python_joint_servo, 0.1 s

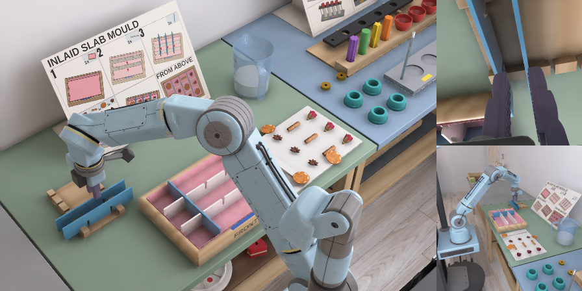R joints -3 38 32 81 -43 79 -74, 586 220 864, 0 0 -100, 100 1 0, 16. Torso joints 340. Base. Camera -341 642 2014, 53 -46 -71, -65 -76 0
arm.servo_j([-0.060, 0.661, 0.560, 1.421, -0.749, 1.375, -1.299])
arm.gripper.move(0.016)
torso.move(0.340)
base.move(0.000, 0.000, 0.000)

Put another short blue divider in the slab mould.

arm.servo_j([-0.079, 0.714, 0.546, 1.419, -0.753, 1.315, -1.261])
